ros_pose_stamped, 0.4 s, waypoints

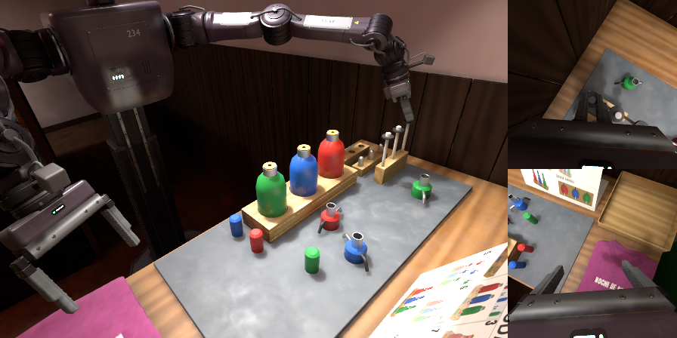R 647 -277 255, 39 22 -89, 48 -88 0, 110. L 660 632 201, 37 17 -91, 43 -90 0, 13. Base. Camera 1024 -270 585, -68 51 -53, 64 76 -8
right_pose: {position: {x: 0.6466, y: -0.2775, z: 0.2546}, orientation: {x: -0.943, y: -0.242, z: -0.223, w: 0.057}}
right_gripper: {position: 0.1100}
left_pose: {position: {x: 0.6597, y: 0.6318, z: 0.2014}, orientation: {x: -0.953, y: -0.218, z: -0.205, w: 0.044}}
left_gripper: {position: 0.0126}
base: {forward: 0.0000, left: 0.0000, turn_left: 0.000}

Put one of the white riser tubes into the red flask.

right_pose: {position: {x: 0.6465, y: -0.2779, z: 0.2546}, orientation: {x: -0.942, y: -0.242, z: -0.224, w: 0.058}}
left_pose: {position: {x: 0.6424, y: 0.6214, z: 0.2990}, orientation: {x: -0.965, y: -0.161, z: -0.205, w: 0.034}}
left_gripper: {position: 0.0087}
base: {forward: -0.0001, left: 0.0001, turn_left: 0.000}
